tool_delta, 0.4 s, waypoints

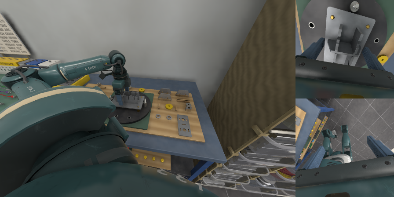R 325 96 -42, 0 100 0, 66 0 -76, 110. L -133 350 435, 0 100 0, 16 0 99, 99. Base. Head 49 40. Camera 439, 0 64 77, 100 0 0

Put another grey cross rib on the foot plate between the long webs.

R500500500 L464517432501501483502 B500500500
